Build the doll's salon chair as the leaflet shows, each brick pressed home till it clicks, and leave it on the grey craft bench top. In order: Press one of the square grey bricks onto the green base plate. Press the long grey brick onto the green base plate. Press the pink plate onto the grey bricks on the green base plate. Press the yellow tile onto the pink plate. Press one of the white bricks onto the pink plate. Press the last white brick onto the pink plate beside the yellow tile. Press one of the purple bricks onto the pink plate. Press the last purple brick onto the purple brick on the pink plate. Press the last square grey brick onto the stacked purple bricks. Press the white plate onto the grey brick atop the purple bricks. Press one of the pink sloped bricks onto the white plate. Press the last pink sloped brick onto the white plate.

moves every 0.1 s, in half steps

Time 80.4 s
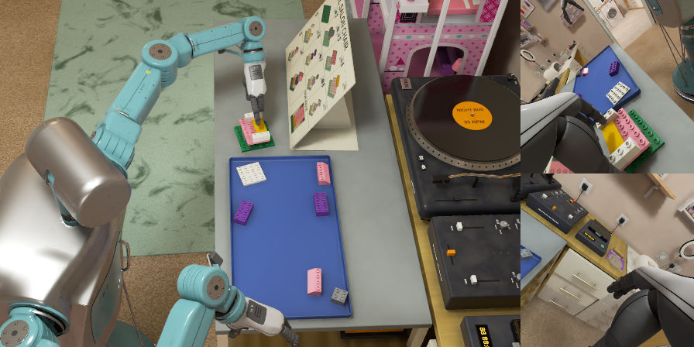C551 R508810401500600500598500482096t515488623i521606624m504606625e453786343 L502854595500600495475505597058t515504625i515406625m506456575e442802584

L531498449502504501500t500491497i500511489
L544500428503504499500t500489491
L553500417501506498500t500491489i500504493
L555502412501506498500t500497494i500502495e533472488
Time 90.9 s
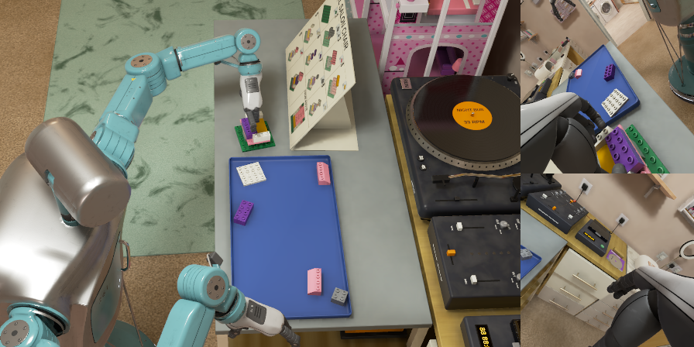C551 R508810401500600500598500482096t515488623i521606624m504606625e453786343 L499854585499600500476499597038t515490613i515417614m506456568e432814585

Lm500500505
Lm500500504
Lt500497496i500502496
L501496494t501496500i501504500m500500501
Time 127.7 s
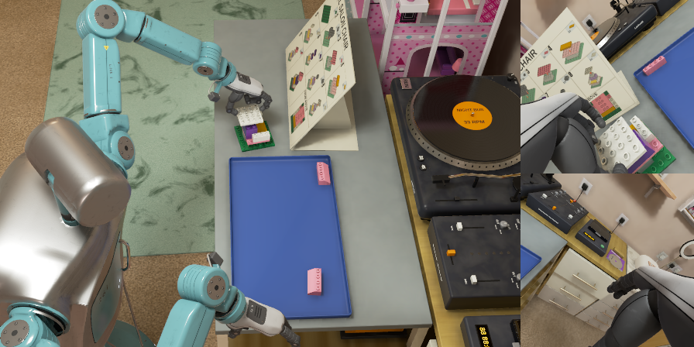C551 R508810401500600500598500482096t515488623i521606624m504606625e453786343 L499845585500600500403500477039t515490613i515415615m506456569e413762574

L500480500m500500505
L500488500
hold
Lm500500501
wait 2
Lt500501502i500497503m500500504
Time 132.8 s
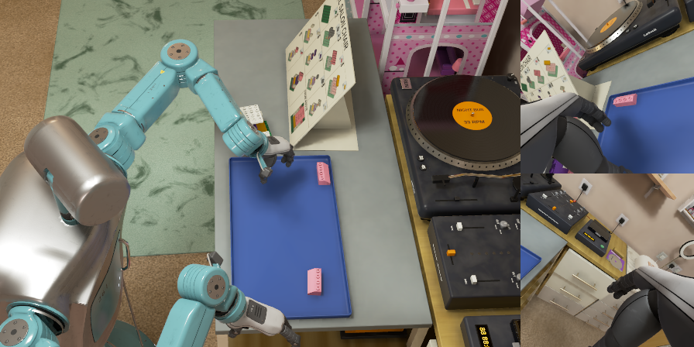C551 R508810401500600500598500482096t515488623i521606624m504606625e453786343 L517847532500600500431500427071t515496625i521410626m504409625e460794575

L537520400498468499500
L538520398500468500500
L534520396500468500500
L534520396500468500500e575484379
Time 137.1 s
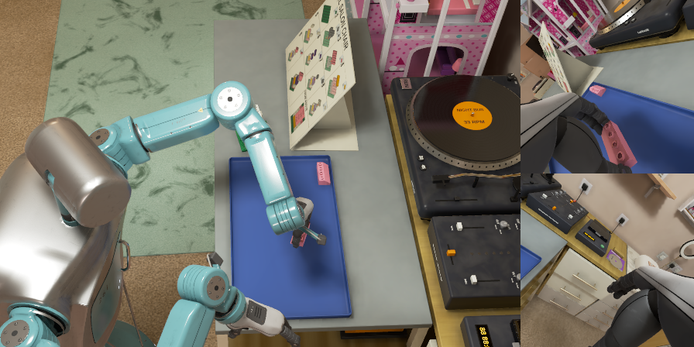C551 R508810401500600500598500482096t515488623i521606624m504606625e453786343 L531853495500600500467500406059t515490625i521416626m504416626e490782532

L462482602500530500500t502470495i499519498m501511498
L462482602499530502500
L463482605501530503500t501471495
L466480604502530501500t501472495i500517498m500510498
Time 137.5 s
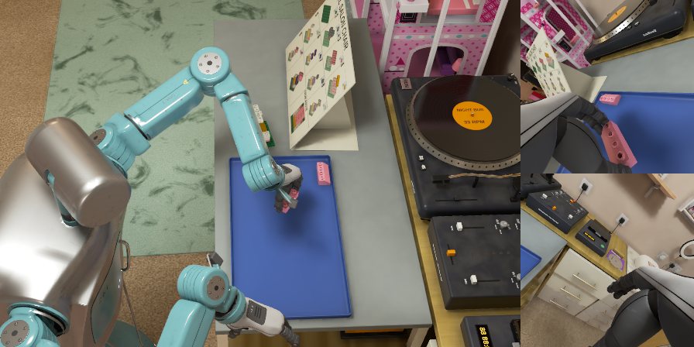C551 R508810401500600500598500482096t515488623i521606624m504606625e453786343 L523849518500600500447500416058t515489625i521417626m504416625e475782558

L466482604500530500500
L464482603500532500500t502474496i500516498
L464484603500532500500m500509499
L464482603502530501500t501475496
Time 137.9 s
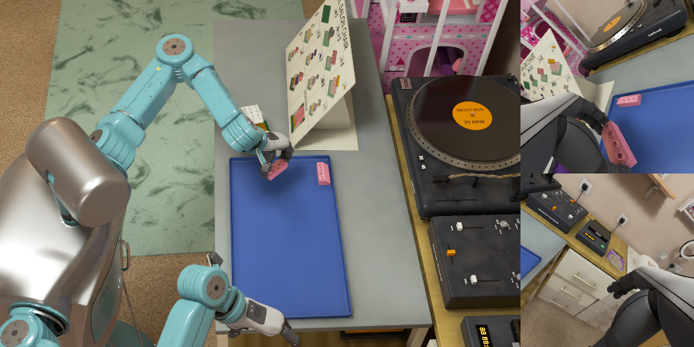C551 R508810401500600500598500482096t515488623i521606624m504606625e453786343 L516845537501600499430500428058t515489625i521417626m504416625e451794580

L463482605502530501500t501476496i499515498
L463486605502530501500
L464490608502532501500
L464494608502532501500t501477497i500514499m500508499
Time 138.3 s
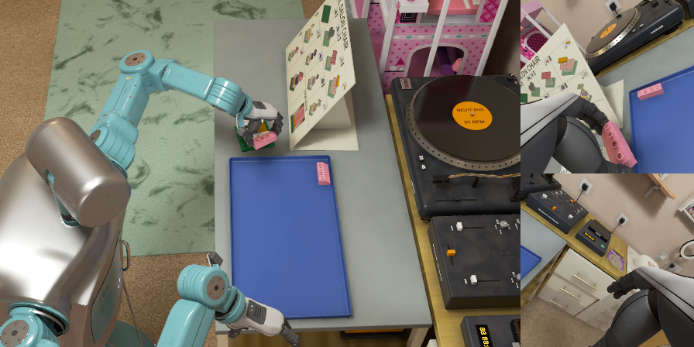C551 R508810401500600500598500482096t515488623i521606624m504606625e453786343 L508841561500600500415500448058t515489624i520417625m504416625e426815586

L462498607502532501500
L465500601502530501500
L468502592500528500500
L474502575500522500500
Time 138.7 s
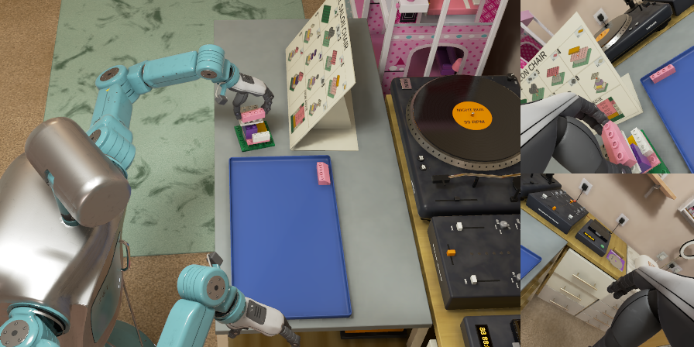C551 R508810401500600500598500482096t515488623i521606624m504606625e453786343 L500841583500600499405500468058t515489624i521417626m504416626e412824584

L485506546502514501500
L494508520
L498506504502502501500
L500502500
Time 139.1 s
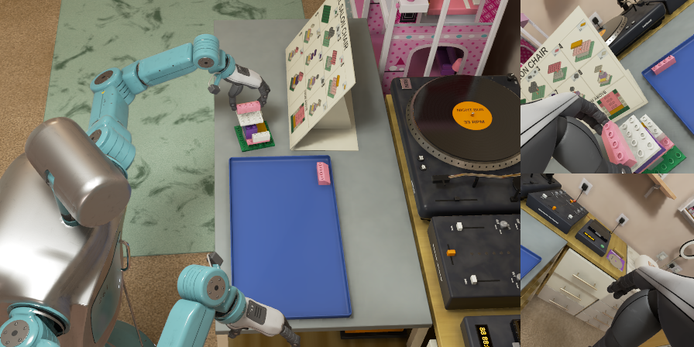C551 R508810401500600500598500482096t515488623i521606624m504606625e453786343 L498842589500600500403500474058t515489624i521417626m504416626e410825583

hold
hold
L500502500
L502504501
L502506501
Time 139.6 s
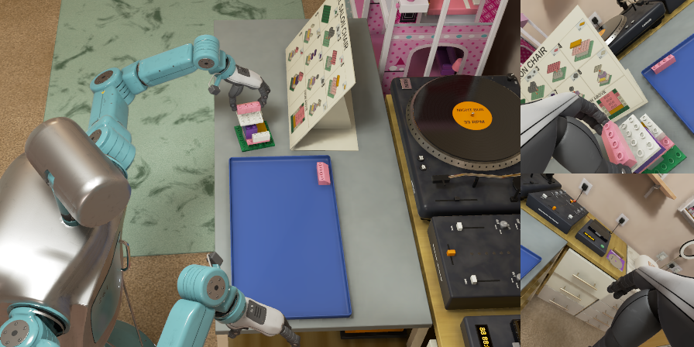C551 R508810401500600500598500482096t515488623i521606624m504606625e453786343 L498843589500600500403500474058t515489624i521417626m504416626e410825583

L500506500
L500504500
hold
L499504502
L497502501e499510497
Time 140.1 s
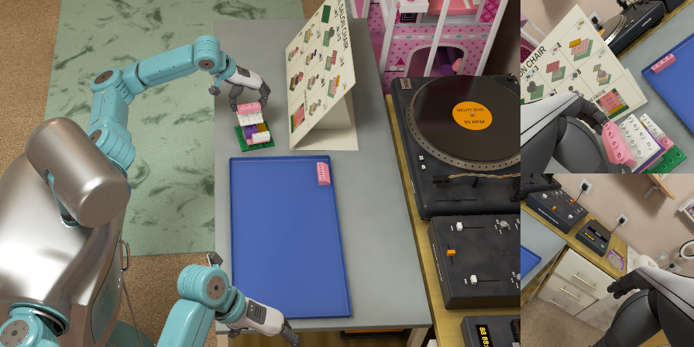C551 R508810401500600500598500482096t515488623i521606624m504606625e453786343 L498843589500600500403500474058t515489624i521417626m504416626e409825583

L498502499
L502504496
hold
L500502500t502476496i499515498m501509498
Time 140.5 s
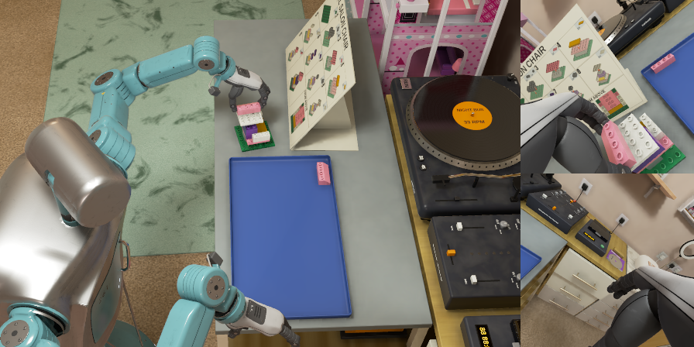C551 R508810401500600500598500482096t515488623i521606624m504606625e453786343 L498844589500600500403500474058t515489624i521417625m504416625e410826583

hold
hold
L500508500t503465493i500522497m500513498
L500514500t503459489i500527495m500515497
L500518500t504457489i500528495m500516497
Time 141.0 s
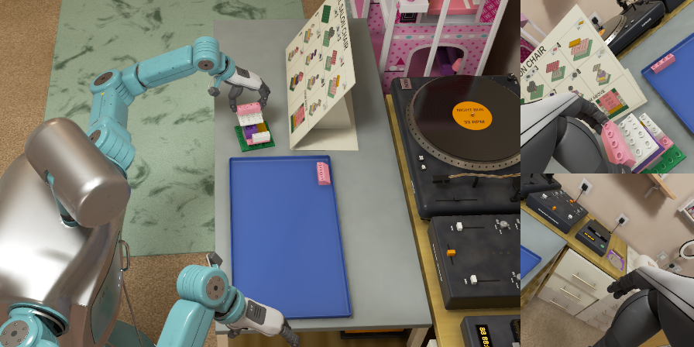C551 R508810401500600500598500482096t515488623i521606624m504606625e453786343 L498844589500600500403500474057t515489624i521417625m504416625e409826583

L502522501499500502500
L502526501498500504500
L502530501497500505500
L500526500498500508500
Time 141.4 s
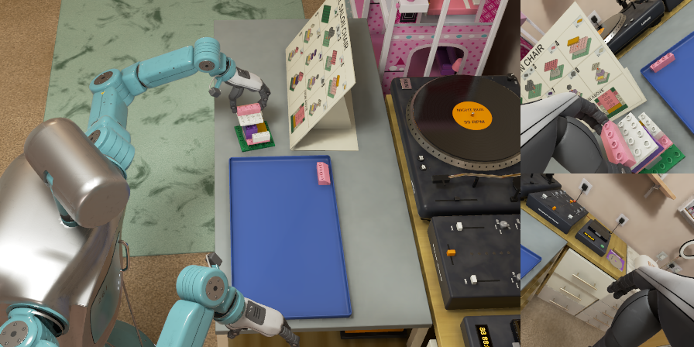C551 R507810401500600500598500482096t515488623i521606624m504606625e453786343 L498845589499600500403499474057t515489624i521418625m504417625e409826583

L499526502498500508500
hold
hold
hold
L497512501500500500500t501477497i500514499m500508499
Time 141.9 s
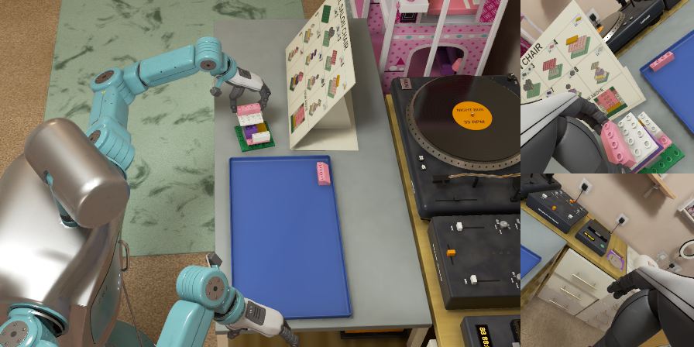C551 R507810401500600500598500482096t515488623i521606624m504606625e453786343 L498845589498600500404498474057t515490625i521418625m504417625e410825583

L497502501500500496500t499500500i500501500m500501500
L497502501t500501500i500499500m500499500
L498502499t500501500i500499500m500499500
L500502500t500501500i500498500m500498500
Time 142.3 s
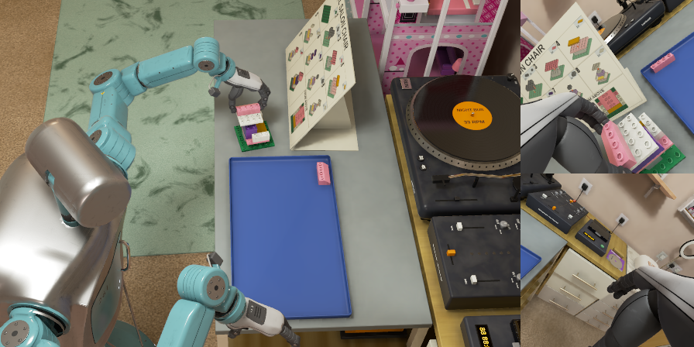C551 R508810401500600500598500482096t515488623i521606624m504606625e453786343 L498845589500600500404500474062t515493624i521415625m504415625e409826583

L500500500t500502500i500498500m500498500
L500496500t500508500i500491500m500491500
L500490500t500508500i500491500m500491500
L500478500t500505500i500495500m500494500e511500501
L502468496m500499500
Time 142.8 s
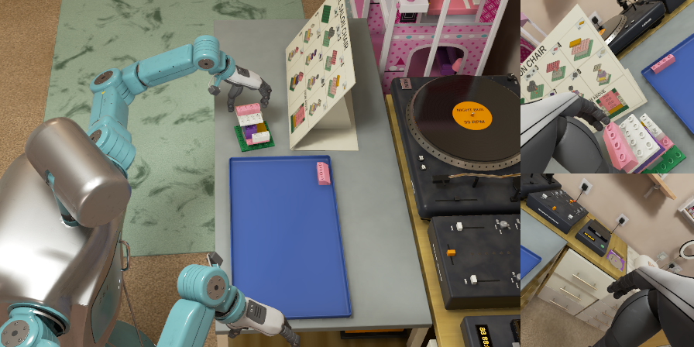C551 R508810401500600500598500482096t515488623i521606624m504606625e453786343 L498843589500600499403500474077t515499625i521407626m504407625e410826583

L506468485500494500500t500499500m500501500
L510478469500484500500
L515488449500474500500
L520496432500466500500
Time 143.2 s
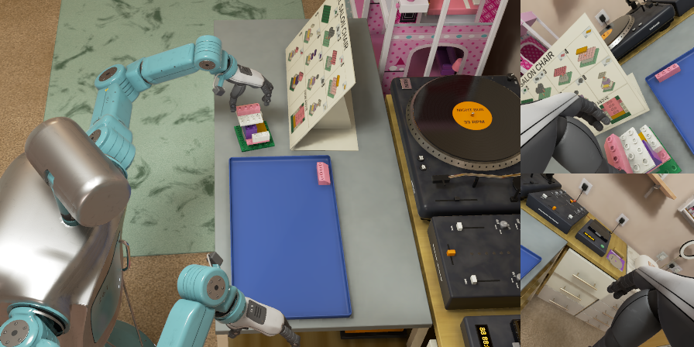C551 R508810401500600500598500482096t515488623i521606624m504606625e453786343 L500837583500600499407500464076t515499625i521408625m504407625e413823584

L522500424500462500500e545466510
L523500422500462500500e559462508
L523500422500462500500
L523500422500462500500
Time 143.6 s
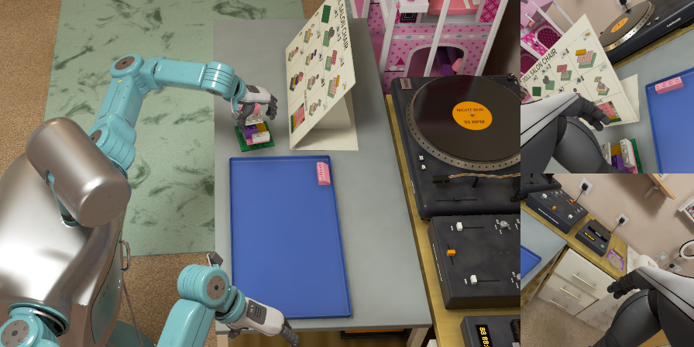C551 R508810401500600500598500482096t515488623i521606624m504606625e453786343 L505837566500600500420500440076t515499625i521408625m504407625e425814586

L526502425500460500500
L530504430498460499500
L542514445498460499500
L554526465500460500500
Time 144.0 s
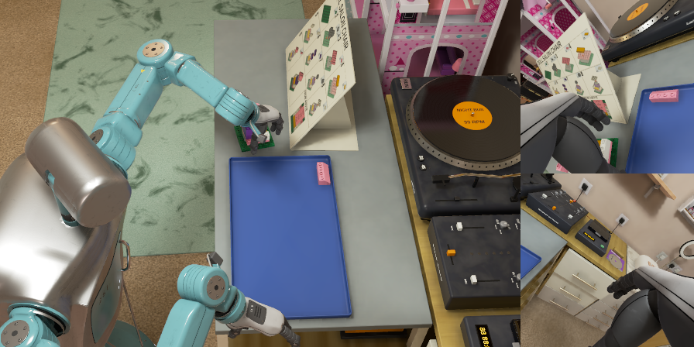C551 R508810401500600500598500482096t515488623i521606624m504606625e453786343 L512838552500600500441500419076t515499625i521408625m504407625e444800583

L567536483500462500500
L577542495498462499500e583464453
L580546502498462499500e582470448
L582546503501462498500
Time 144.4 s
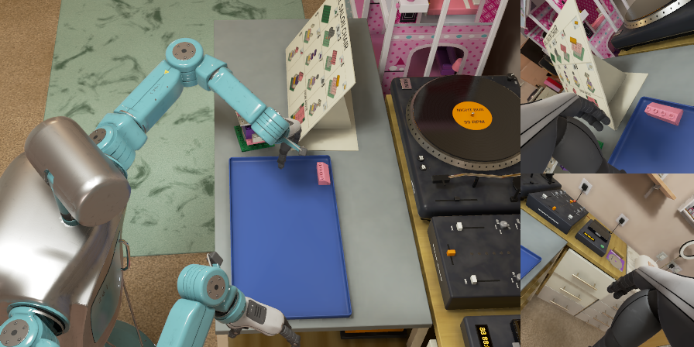C551 R508810401500600500598500482096t515488623i521606624m504606625e453786343 L527847550500600500466500406076t515499625i521408625m504407625e462792573

L582546503501462498500
L582544503501462498500
L575540503499464497500
L567538501499468497500
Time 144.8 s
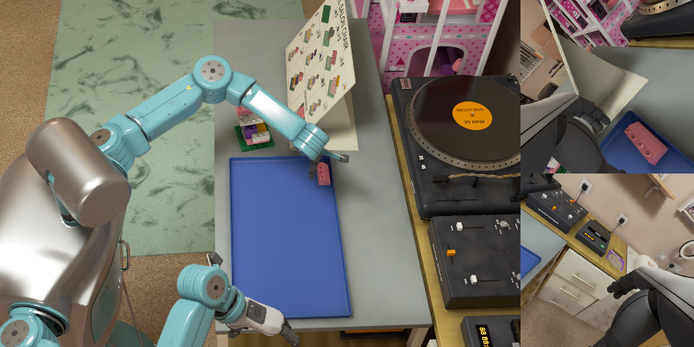C551 R508810401500600500598500482096t515488623i521606624m504606625e453786343 L544856550500600500493500400076t515499625i521408625m504407625e479793558

L546528502500478500500
L526516502500488500500
L510506503
hold
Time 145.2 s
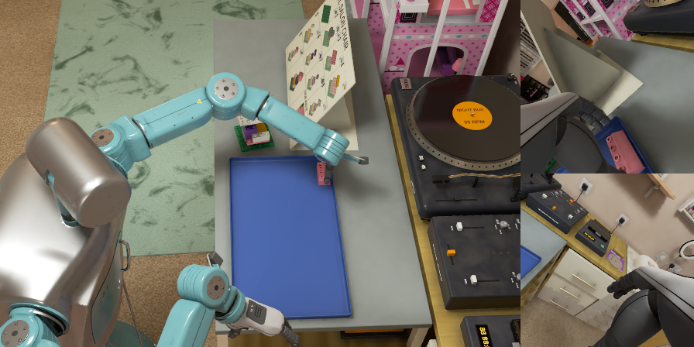C551 R508810401500600500598500482096t515488623i521606624m504606625e453786343 L551861551499600500504500400076t515499625i521408625m504407625e485797550

hold
L500500500t500498500i500502500m500503500
Lt500496500m500502500
Lt501485500i500510500m500505500
Lt500499500i500501500m500501500
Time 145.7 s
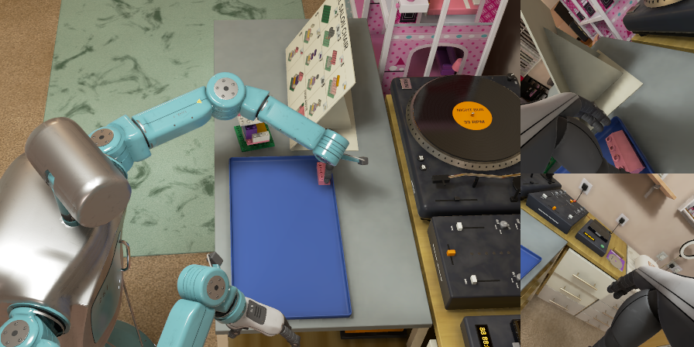C551 R508810401500600500598500482096t515488623i521606624m504606625e453786343 L551861551500600500504500400069t515494625i521411625m504410625e485797550

Lt501490500i500508500m500505500
L500506500t500506500i500497500m500499500
L500512500m500499500
L500520500m500498500
